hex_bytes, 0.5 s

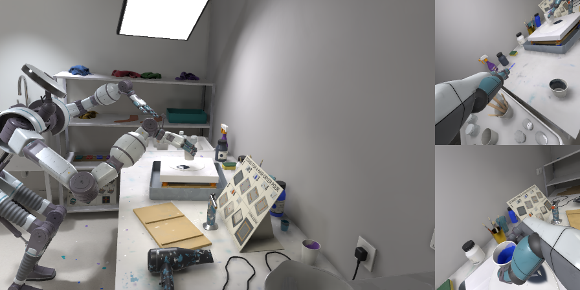R -112 547 1793, 59 61 53, 67 -1 -74, 54, tips 21 20 153, 30 94 155, 6 94 154. L -531 530 2434, 0 100 0, -99 0 17, 35, tips 73 -128 92, 38 -177 119, 6 -190 126. Base. Camera 1560, 2 27 96, 100 -8 0

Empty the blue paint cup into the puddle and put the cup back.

7FE82D82F6C546C664AD580380E8028008008008007E2802800800800800800800B3B800800800800800800800800800800800800
